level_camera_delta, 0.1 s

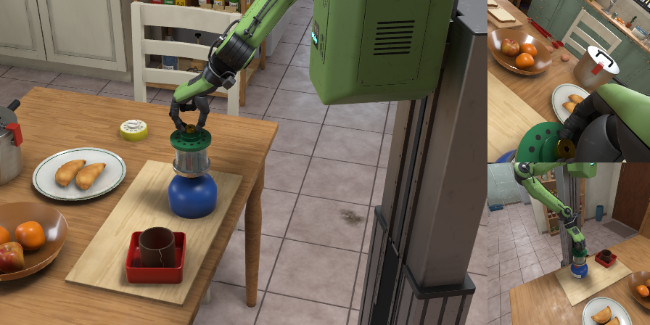R -117 839 1381, 0 100 0, -99 0 13, 19, tips 14 29 124, 23 64 125, 6 63 125, -10 40 62. Base. Camera 1086, 1 56 83, 100 -1 0

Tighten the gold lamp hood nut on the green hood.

R500499500500544505485t502513497i499494498m500494498r500500497 B500500500
